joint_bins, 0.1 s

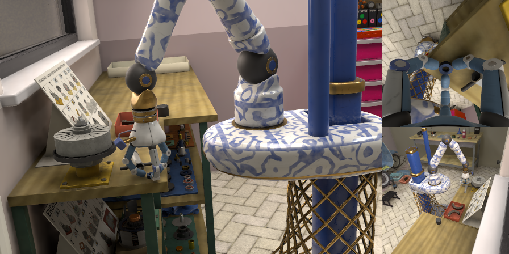R joints -37 26 -9 127 8 28 94, 376 170 803, 0 -1 -100, 28 -96 0, 28, tips 0 -21 132, 19 11 133, -19 11 133. Torso joints 478. Camera 325 1209 1225, -5 -96 -28, -99 8 -7

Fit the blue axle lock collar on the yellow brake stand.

128 128 128 128 128 128 128 37 128 129 128 127 127 128 130 127 128 128
